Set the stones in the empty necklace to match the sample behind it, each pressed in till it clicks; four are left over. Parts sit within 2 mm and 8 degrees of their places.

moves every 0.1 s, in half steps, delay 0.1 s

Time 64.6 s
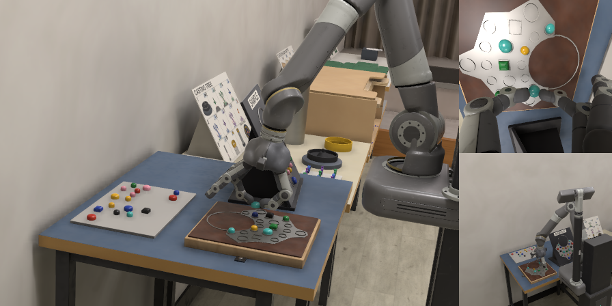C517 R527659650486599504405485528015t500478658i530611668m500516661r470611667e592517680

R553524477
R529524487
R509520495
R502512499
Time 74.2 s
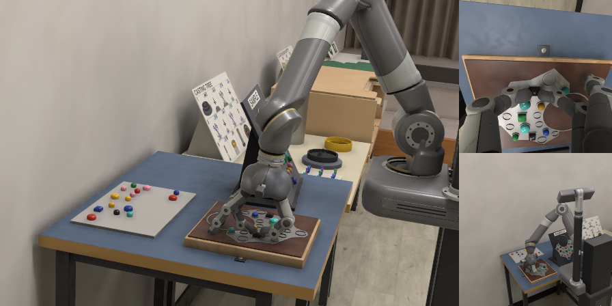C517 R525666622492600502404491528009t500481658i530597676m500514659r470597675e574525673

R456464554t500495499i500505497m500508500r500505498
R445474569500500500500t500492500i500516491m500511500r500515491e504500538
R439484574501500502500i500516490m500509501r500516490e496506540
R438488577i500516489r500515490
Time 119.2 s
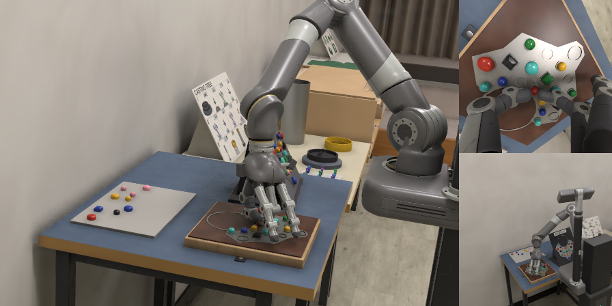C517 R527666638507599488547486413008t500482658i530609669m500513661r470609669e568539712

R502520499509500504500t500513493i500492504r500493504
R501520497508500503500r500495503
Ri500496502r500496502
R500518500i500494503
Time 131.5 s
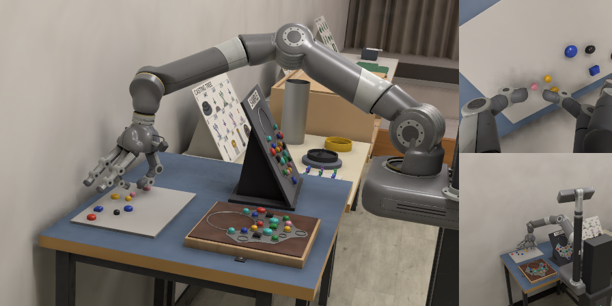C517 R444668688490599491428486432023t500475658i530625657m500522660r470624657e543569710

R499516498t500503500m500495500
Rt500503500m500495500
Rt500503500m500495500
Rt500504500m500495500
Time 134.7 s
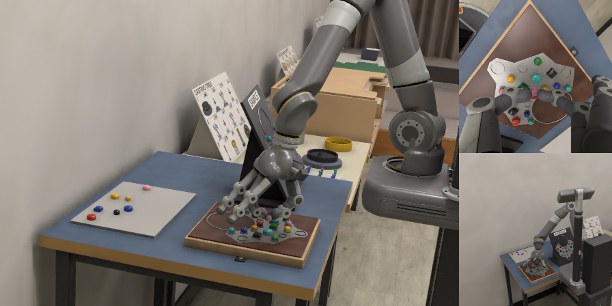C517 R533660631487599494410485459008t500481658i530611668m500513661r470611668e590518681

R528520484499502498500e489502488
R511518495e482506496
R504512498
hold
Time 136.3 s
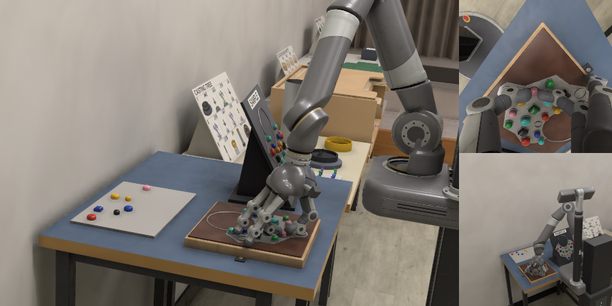C517 R540667626491600496409490460008t500481658i530600674m500513659r470601674e583521677

Ri500495502r500497501
R498516501502500499500r500496502
Rr500495502
hold
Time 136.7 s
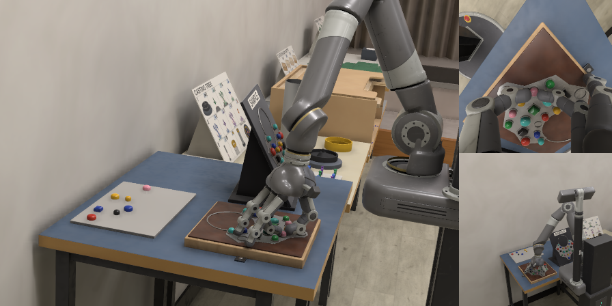C517 R540667626491600496409490460008t500481658i530598674m500513659r470599674e583521678

R498514501t500510495i500497501m500485492r500497501
R500504500t500503499i500499500m500494498r500500501
R496490500t500499500i500501500m500501500r500501500
R475476504502496499500t500498500i500501500m500502500
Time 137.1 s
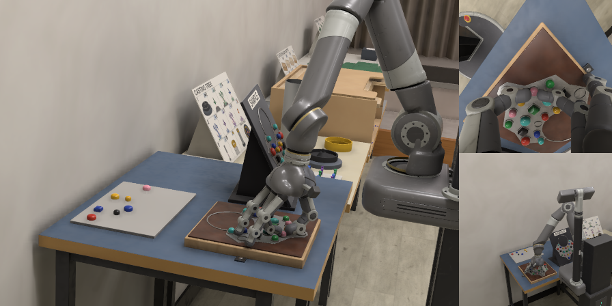C517 R540667626491600497409490460008t500481658i530598674m500512660r470599675e583521678

R450466508503492501500t500497500m500504500
R423470513504490503500t500496499m500505500
R406478515504488503500t500490500i500512493m500513500r500513492
R398484516505488504500t500493500i500519489r500516490
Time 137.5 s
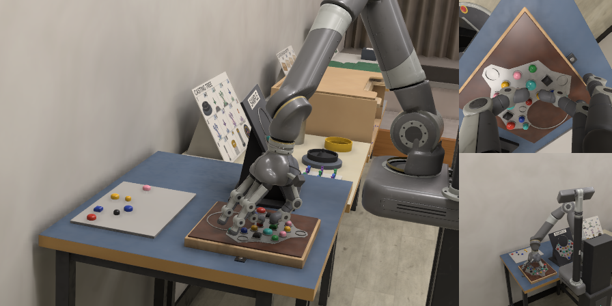C517 R527660628490599498412490454017t500476658i530599674m500516659r470599675e582521680

R396488517505488504500i500519488r500516490e448530518
R396490517505486506500i500513490r500514490e447534516
R396492517505486506500r500510492e449534510
R397494515505486506500i500505496r500507494e451536505
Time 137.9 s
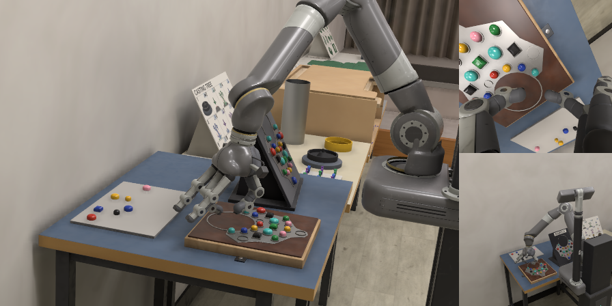C517 R504658632488599500417490445033t500471658i530618663m500527660r470619662e571528685

R396496516505486506500i500503497e452538502
R396498516505486506500i500504497e454540501
R396498517504486507500i500505496e453540500
R396500517505486509500i500504497e454542499
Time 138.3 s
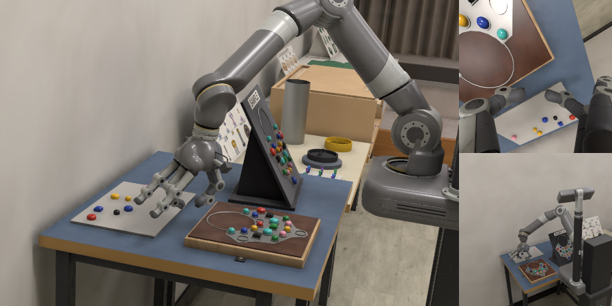C517 R481657635485599502424490436033t500470658i530619662m500527660r470624657e560537686

R396502516505486509500i500505496
R397504515504488507500
R396506516504488507500
R396508517503486510500
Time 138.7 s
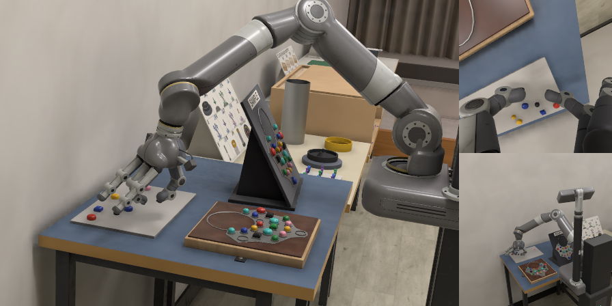C517 R458658639480598503431489429033t500470658i530624658m500527660r470624657e549548685

R398512516503486510500
R400516516502486508500
R405520513504488507500
R422524511504490507500e465568484
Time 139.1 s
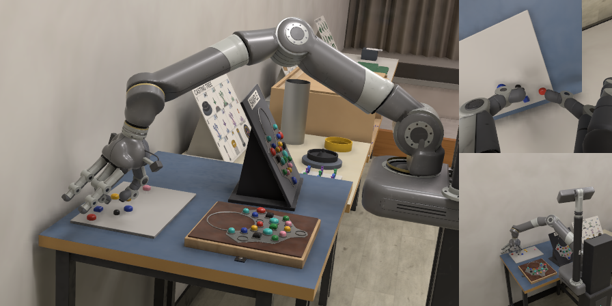C517 R436661643476597503439488421033t500470658i530624657m500527660r470624657e539562682

R443526507501492506500
R467524506
R485518501500498504500
R495510498
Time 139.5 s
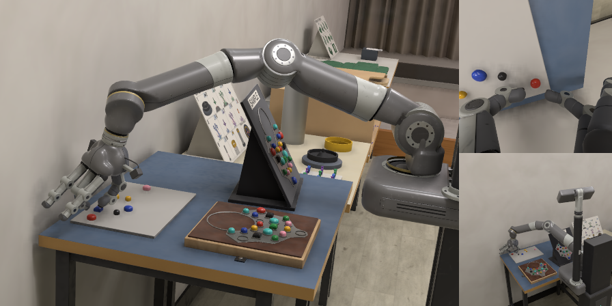C517 R425666645474596503443487419033t500470658i530625657m500527660r470624657e532575678

hold
hold
hold
R501512497t500505500m500496501
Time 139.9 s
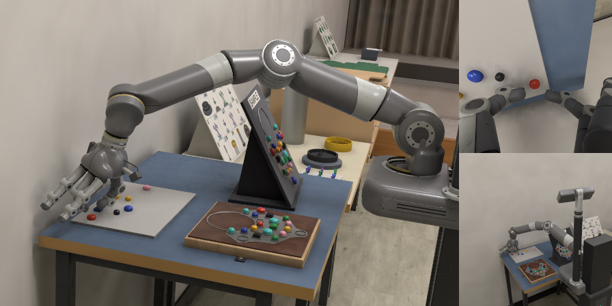C517 R424667644472596503444487418033t500470658i530625657m500527660r470624657e532576678

R500526496
R498526496t500505500m500495500
R499514498t500503500m500495500
R500504500t500503500m500495500
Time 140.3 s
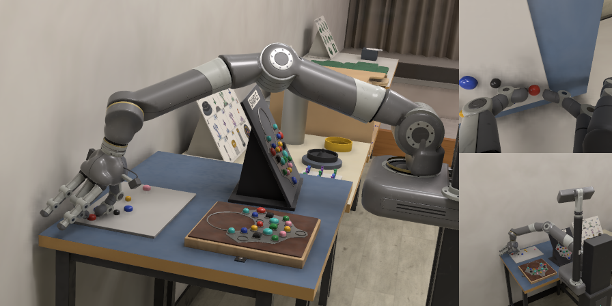C517 R424672644472596503444487418024t500475658i530625657m500522660r470624657e531578678

R500502500t500503500m500495500
Rt500504500m500495500
Rt500504500m500495500
Rt500504500m500495500
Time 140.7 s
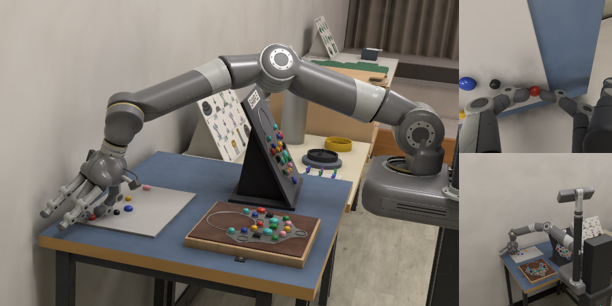C517 R424672644472596503444486418015t500478658i530625657m500517661r470624657e531578678

Rt500500499i500498501m500497498r500499501
R500500500t500500498i500495504r500494505
R502488499i500493506m500497497r500493506
R506474499500502500500t500503499i500494505m500496498r500493506
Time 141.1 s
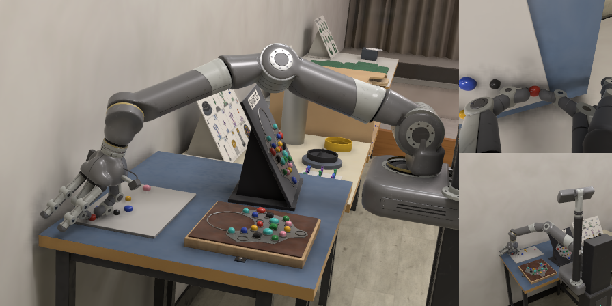C517 R424672644472596503444487418015t500478658i530621660m500516660r470621660e531578678

R524462494500510500500t500503499i500492506r500494505
R547458487500520500500
R572460479500532500500i500495503r500499500
R593466475500540500500
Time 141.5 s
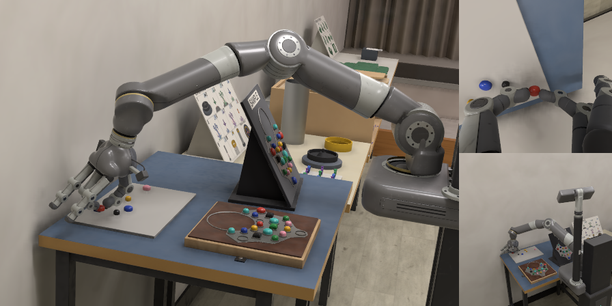C517 R432664642472596506435486425015t500478658i530613666m500516660r470614666e535569678

R602476470499544498500i500498501r500499500e545426486
R604482471501544497500r500496502e542438481
R603488469501546497500e541444474
R605490468501546497500e539448471
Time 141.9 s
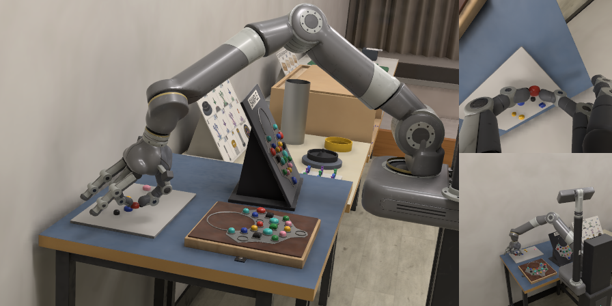C517 R454659636475596514414485450015t500478658i530610667m500516660r470612667e545552675

R605492468501546497500e537454472
R603494469501546497500
R603498469501546497500
R605502468501546497500
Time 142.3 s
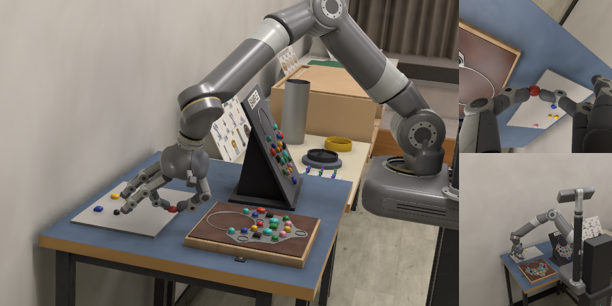C517 R477657629482596522402485483015t500478658i530610667m500516660r470610667e554541669

R605504468499544498500
R603506469499544498500
R600508471501544497500e520486483
R594514472501542497500
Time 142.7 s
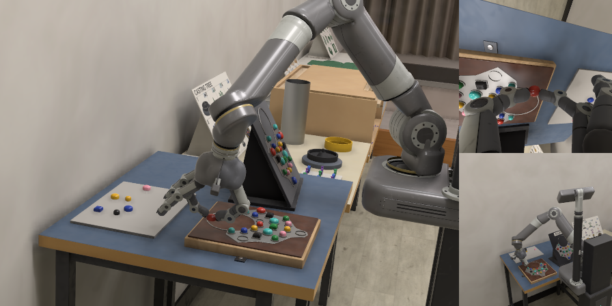C517 R500658623490596526403485517015t500478658i530610667m500516660r470610667e561535663

R578518478499534498500
R559520483499526498500
R533522490499514498500
R513522495499506498500
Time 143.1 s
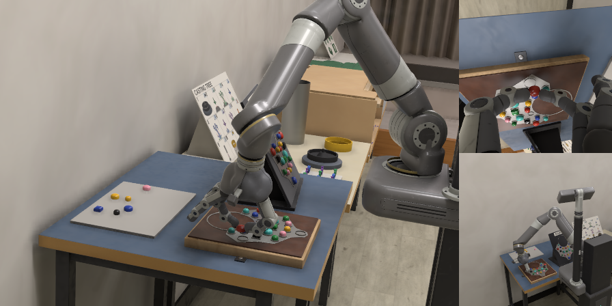C517 R516662618497596528409485540015t500478658i530610667m500516660r470610667e564533660

R504512498
hold
R500500500
hold
Rt500503499i500501500m500494497r500501500
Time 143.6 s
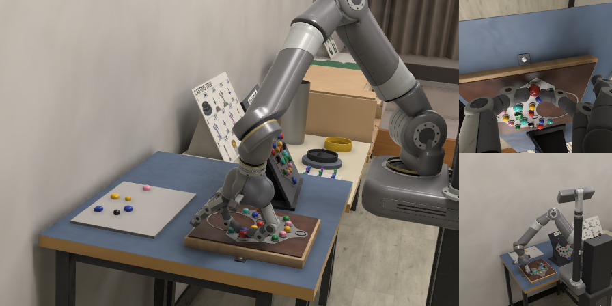C517 R517665618498596528410486541015t500478658i530610667m500516660r470610667e563534659

R500504500t500507497i500500501m500488494r500500501
R497508499t500511495i500496503m500482490r500496503
R497510499t500513493i500493504m500480488r500492505
R499512498499500498500i500494504r500492505
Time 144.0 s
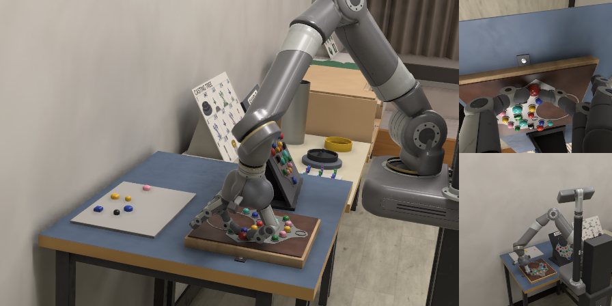C517 R516666618498596528410486541014t500478659i530609669m500516660r470609669e562535659

R500516500497500495500i500493504r500492504
R498522501495502491500i500493504m500479488r500494503
R498522501i500495502r500495503
Ri500493504r500495502
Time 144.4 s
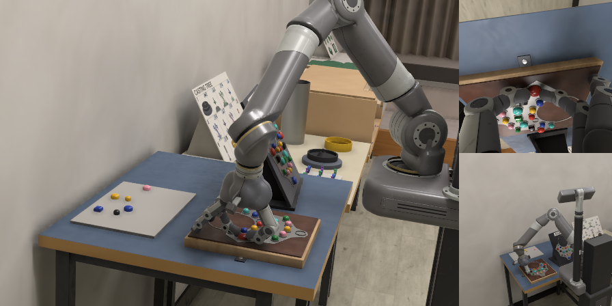C517 R516667618501597525410490542015t500479657i530606671m500517661r470599674e561536660

hold
Ri500492504
R497518499t500509496i500495503m500483492
R497508499t500503499i500498501m500494498r500501500
R495496503t500499500i500501500m500501500
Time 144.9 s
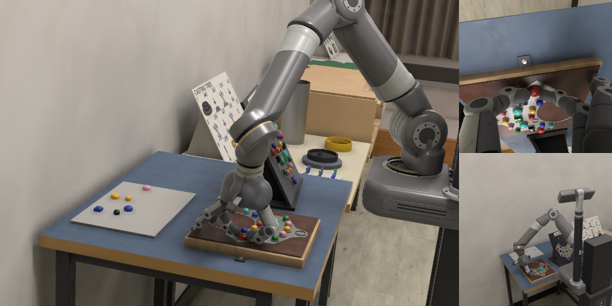C517 R516667618500597525410489542015t500478657i530605671m500517661r470595676e561535660

R482480509500506496500t500498500i500501500m500502500
R466464522496510497500t500497499i500499500m500505500
R441462539494516501500t500498498i500499500m500506500
R426472549495520503500t500495500i500509494m500509500r500514492
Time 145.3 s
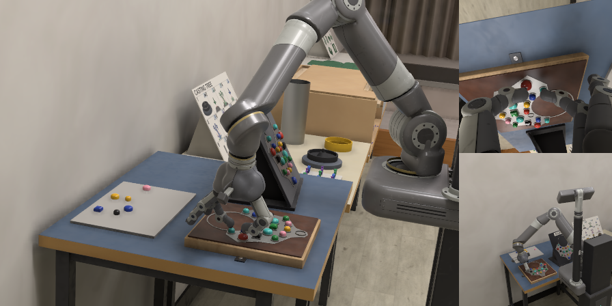C517 R511661621502597524412491547021t500475657i530605671m500519661r470596676e562534662

R418482551496522505500i500515490r500517490e481512532
R417488552495524507500i500515489r500516490
R417492554495524507500i500510492r500514490
R419494553495522507500i500506495r500511492
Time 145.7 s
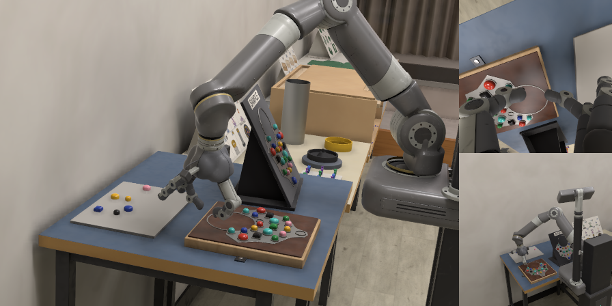C517 R493658632502598519422490562032t500471658i530620661m500527661r470613666e559536669

R417496554495522507500i500503497r500509493
R417498554496522509500
R417502554497522508500i500501499m500500499r500503497
R418504551497522508500e468538521
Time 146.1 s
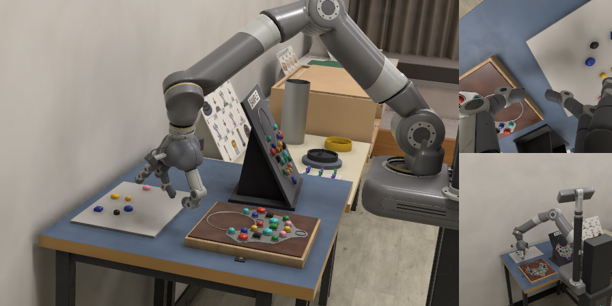C517 R475657644500599515434489575033t500470658i530624658m500527661r470623658e553542673

R419508553496524509500
R419512553497524511500
R420516550498522510500
R426522545497520508500
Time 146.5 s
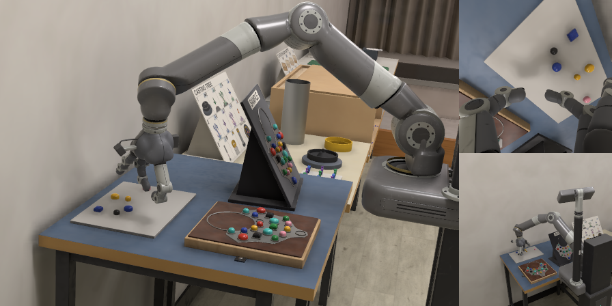C517 R457659656497599513450487585033t500470658i530625657m500527660r470624657e546551677

R442528536499516507500
R458530528501510506500
R478526514500506504500
R489520505
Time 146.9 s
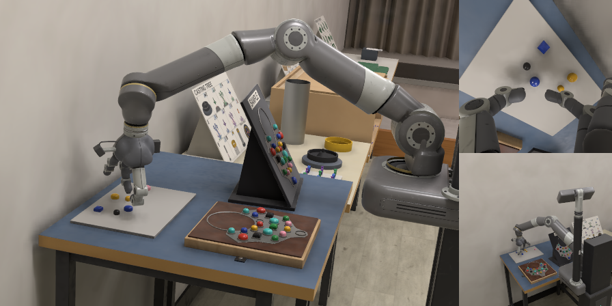C517 R445665663496599513460486590033t500470658i530625657m500527660r470624657e539562677

R497510504
R500504500
hold
hold
R501514497t500504500m500496500
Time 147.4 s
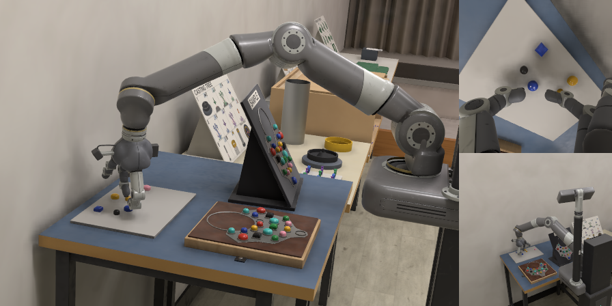C517 R444667663495599513460486591033t500470658i530625657m500527660r470624657e538564677

R500528496t500505500m500495500
R499528498
R500514500t500504500m500495500
R500504500m500495500
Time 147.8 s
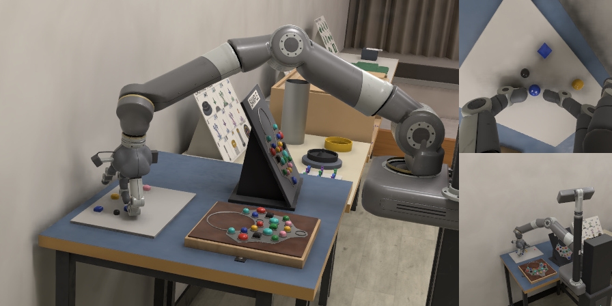C517 R444671663495599513460486591025t500474658i530625657m500523660r470624657e537566677

Rt500503500m500495500
Rt500503500m500495500
Rt500504500m500495500
Rt500504500m500495500
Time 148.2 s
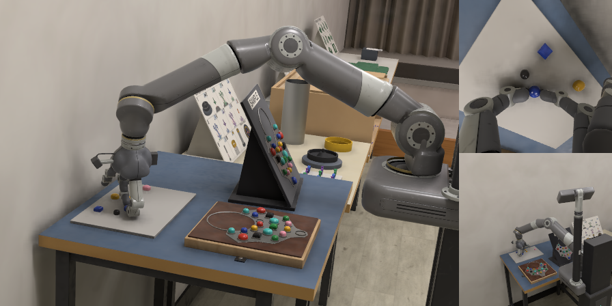C517 R444672663495599513460486591017t500477658i530625657m500517660r470624657e536566677

Rt500500499i500499501m500498499r500499501
R500500500t500501498i500495504m500497498r500497503
R502490499i500493506r500495504
R506476499t500503499i500493506m500496498r500494505
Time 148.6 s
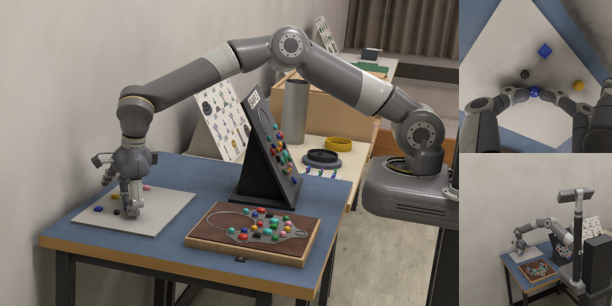C517 R444672663495599513460486591015t500478658i530623658m500516660r470623658e536566677

R522464495500502500500i500493506r500493505
R544460489500504500500e531448511
R569464480500504500500i500499501r500495504
R585470477500506500500
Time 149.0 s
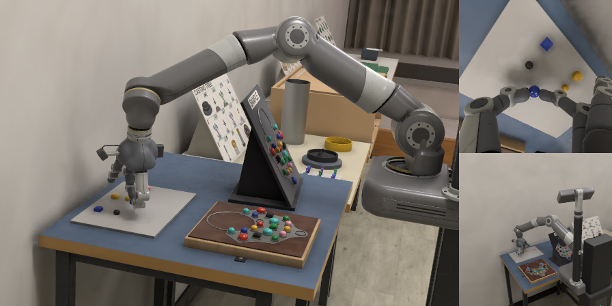C517 R449665661495599513462486591015t500478658i530615665m500516660r470616663e541558678

R594476472500508500500i500502498r500497503
R596482473499508498500r500497503
R597486475499506498500
R596488473499506498500
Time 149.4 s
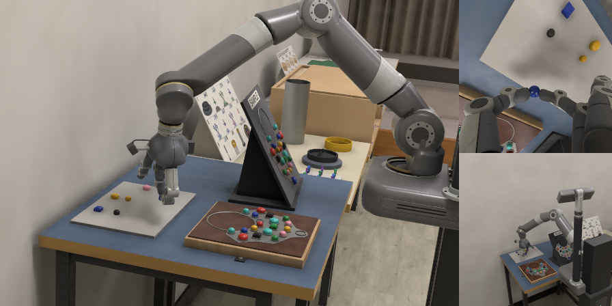C517 R469660656494599513466486593015t500478658i530614666m500516660r470613667e553542678

R597490470501506497500i500504497r500502498e553454493
R598494472501506497500e551458494
R597496475499508498500e554460490
R596496473499508498500r500498501e553464486
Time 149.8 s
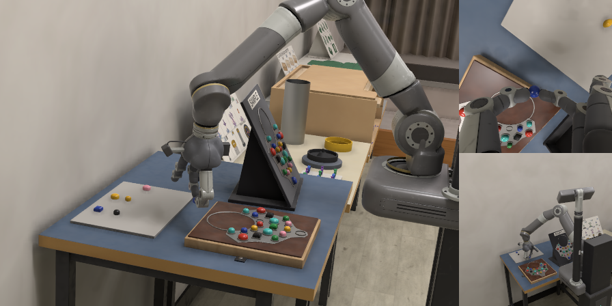C517 R491658650495599513471486595015t500478658i530613667m500516660r470612667e565531676

R597498470501506497500e553468484
R598500472501506497500e553470484
R598500472499508498500e553472484
R596502473499508498500e551474485
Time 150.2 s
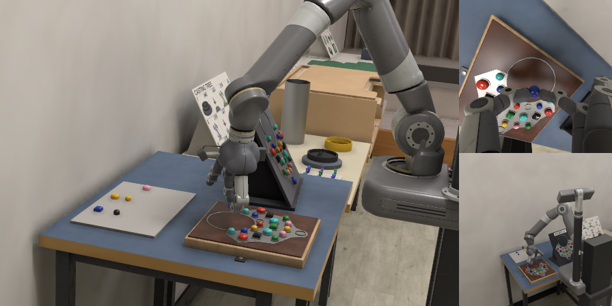C517 R512658643496599514476486596015t500478658i530614666m500516660r470611667e578523673

R596504473499506498500e549478486
R596506473499506498500
R594510472499506498500
R588514475501506497500
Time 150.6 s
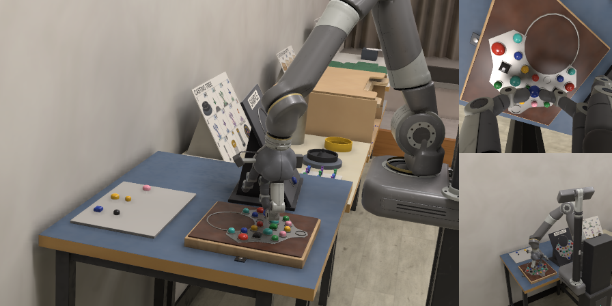C517 R534659637496599513481486597015t500478658i530614666m500516660r470611667e590518669

R572518479501506497500
R554520483
R529520492
R512518498
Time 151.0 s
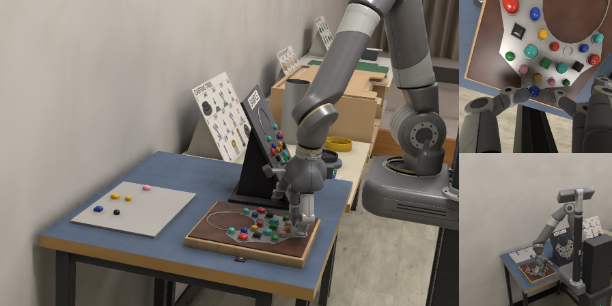C517 R550662633498599514485486598015t500478658i530614666m500516660r470611667e595516666

R503512501
R500504500
hold
hold
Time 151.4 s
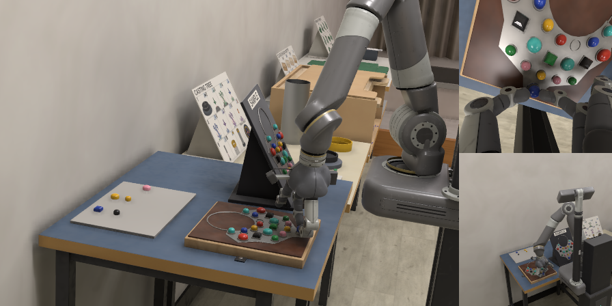C517 R552665632498599514485486598015t500478658i530614666m500516660r470611667e593517665

R500502500i500503498m500494497
R499506498t500507497i500502498m500488494
R499510498t500511495i500499500m500482490r500496503
R498512501498500501500t500513493i500495503m500480488r500492505
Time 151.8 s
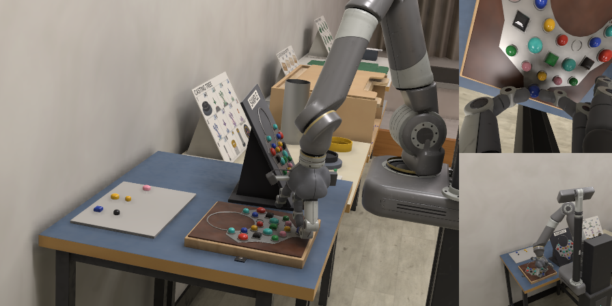C517 R552666632498599514485486598014t500478659i530615665m500516660r470611668e592517665

R498516501494500501500i500492505r500492505
R499520503490502498500t500512494i500492505r500493504
R499520503t500512494i500492505r500494503
R497518504497500499500i500492505m500479490r500495502
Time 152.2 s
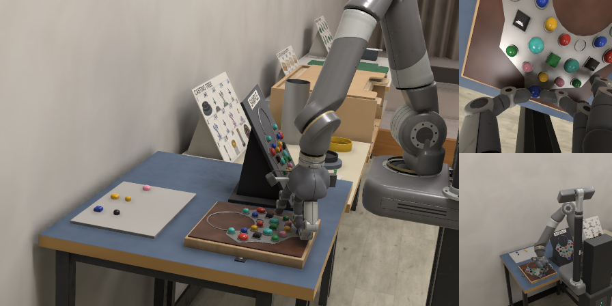C517 R552667632498600509485491599015t500479657i530607670m500517659r470602673e592517666

Ri500492505m500479490r500495502
Ri500493503r500494503
R498514501t500509497i500497501m500484493r500495502
R499504503t500503499i500500499m500494498r500499501
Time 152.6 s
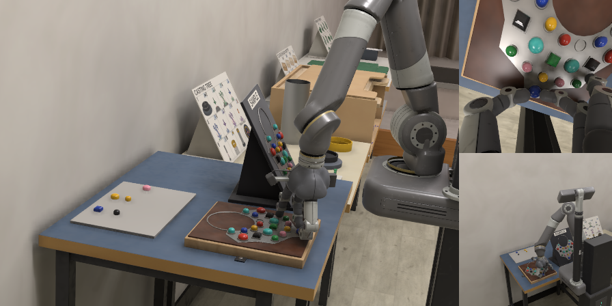C517 R552667632498600509485491598015t500479656i530601674m500517659r470600673e592517666

R495490503t500499500i500501500m500501500r500501499
R477476512t500498500i500502499m500502500r500502499
R453466522500500500500t500497500m500504500
R427470533i500509495m500506500r500510495
